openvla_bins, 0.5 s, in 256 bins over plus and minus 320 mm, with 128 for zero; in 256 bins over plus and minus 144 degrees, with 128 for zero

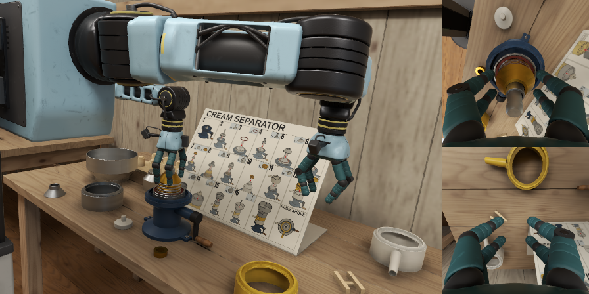R 222 99 741, -9 97 23, -78 -21 59, 37, tips 19 -26 132, 19 27 131, -19 26 131, -19 -25 131. L -146 82 952, -9 97 22, 26 -19 95, 65, tips 19 40 131, 19 -40 131, -19 -41 131, -19 40 131. Base. Camera 473, 9 -97 -22

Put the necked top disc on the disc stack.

128 128 128 128 128 128 84 128 128 128 128 128 128 128 128 128 128 128 128 122 100 125 128 128 128 153 128 128 128 128 129 128 128 129 128 128 128 128 128 128 128
